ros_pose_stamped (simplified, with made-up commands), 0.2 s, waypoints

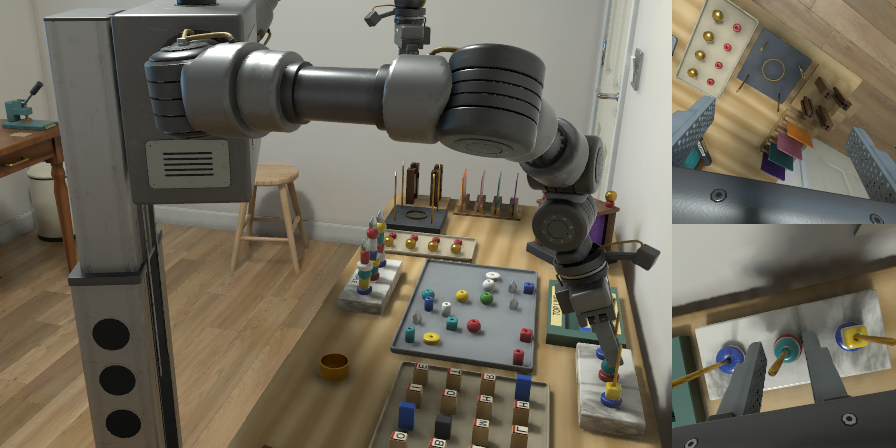R 637 -326 72, 38 -14 -91, -33 -94 0, 32. L 448 380 333, 0 0 -100, 0 100 0, 110. Camera 200 -1146 592, 6 93 -36, 100 -6 0
right_pose: {position: {x: 0.6368, y: -0.3261, z: 0.0722}, orientation: {x: 0.964, y: -0.166, z: 0.206, w: 0.036}}
right_gripper: {position: 0.0317}
left_pose: {position: {x: 0.4479, y: 0.3797, z: 0.3333}, orientation: {x: -0.001, y: -1.000, z: 0.000, w: 0.000}}
left_gripper: {position: 0.1100}

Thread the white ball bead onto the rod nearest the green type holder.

right_pose: {position: {x: 0.6365, y: -0.3253, z: 0.1205}, orientation: {x: 0.965, y: -0.161, z: 0.204, w: 0.034}}
left_pose: {position: {x: 0.4471, y: 0.3799, z: 0.3337}, orientation: {x: -0.001, y: -1.000, z: 0.000, w: 0.000}}
